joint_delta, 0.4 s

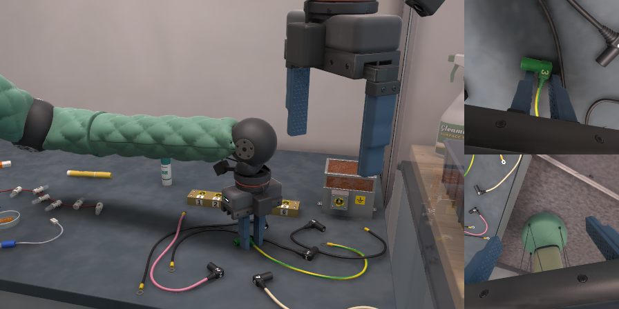R joints 136 26 -143 122 -62 49 -114, 631 -113 347, 0 0 -100, 0 -100 0, 110. L joints 37 40 -52 102 52 -95 145, 715 223 14, 0 0 -100, 99 13 0, 21. Torso joints 834. Camera 378 -449 496, 37 85 -37, 91 -40 -1

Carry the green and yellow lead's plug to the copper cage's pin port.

L500501501502502498501479
